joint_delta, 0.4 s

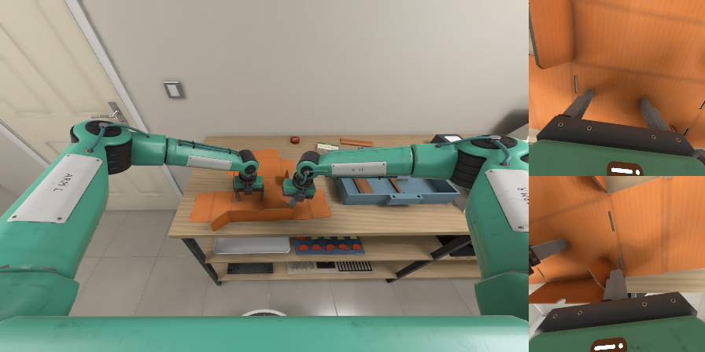R joints 89 35 -110 103 -88 61 -114, 536 -106 913, -7 19 -98, 0 -98 -19, 0. L joints 90 18 -118 87 92 -62 69, 601 61 875, 0 0 -100, 1 -100 0, 90. Torso joints 702. Base. Head 0 46. Camera 135 -1 1494, 70 0 -72, 0 -100 0

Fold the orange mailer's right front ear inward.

R469465529476578514468501 L493497496496497503497501 B500500500
